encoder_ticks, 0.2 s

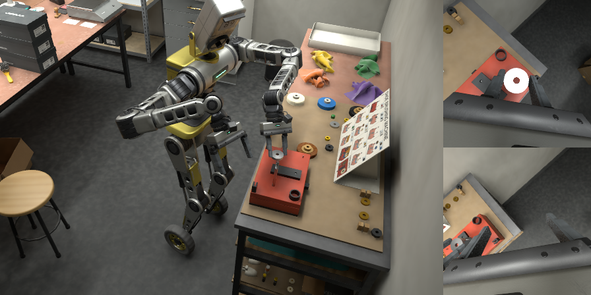R joints 145 80 -119 115 -97 86 47, 441 -399 353, 55 -15 -82, -26 -97 0, 110. L joints 102 -2 -95 80 -101 60 44, 491 -171 249, 41 -39 -82, -69 -73 0, 47. Torso joints 468. Base. Camera 876 -1186 1232, -39 63 -67, 83 56 3
3697,2958,700,3358,943,3028,2586,110,3208,2025,968,2956,900,2734,2554,47,468,0,0,2048

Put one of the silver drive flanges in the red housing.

3697,2959,700,3358,943,3028,2585,110,3198,1996,971,2897,908,2726,2522,37,468,0,0,2048
